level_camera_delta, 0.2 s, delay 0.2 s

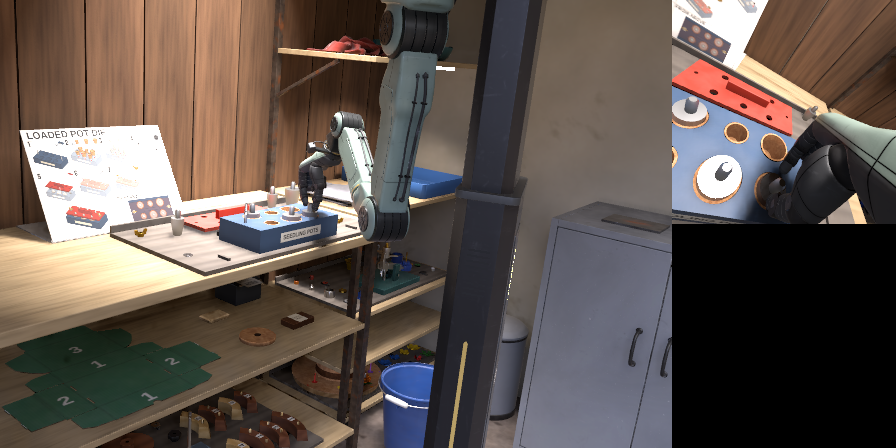R -38 417 1805, 0 100 0, -53 0 85, 18, tips 19 30 149, 20 81 150, 8 53 83, -13 51 74. Base. Camera 528, 2 25 97, 100 -8 0

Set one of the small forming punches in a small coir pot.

R500486500500500500501t500500500i500500500m499499506r500497506 B500500500
